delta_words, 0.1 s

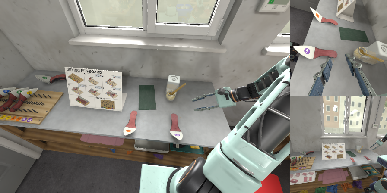R 313 569 435, -62 73 28, -12 -44 89, 46. Base. Head 6 49. Camera 763, 0 75 66, 100 0 0

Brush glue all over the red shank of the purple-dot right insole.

R right 3 up 19 away 56 tipnear 7 cw 3 tipright 7 B500500500 E499500
